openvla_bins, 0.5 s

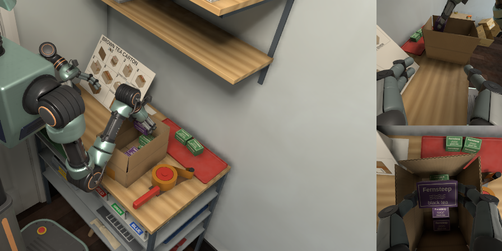R -187 -3 1435, 12 45 89, 78 51 -37, 67, tips 0 -45 146, 12 39 147, -12 39 147. L -434 -146 1486, 69 71 13, -44 56 -71, 99, tips 0 59 146, 12 -58 147, -12 -58 147. Base. Camera 1178, 16 -73 -67

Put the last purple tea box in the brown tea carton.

113 181 166 98 108 143 105 128 128 128 128 128 128 128 128 128 129 128 128 128 128 128 202 128 128 128 128 128 128 128 128 128 128 128 128
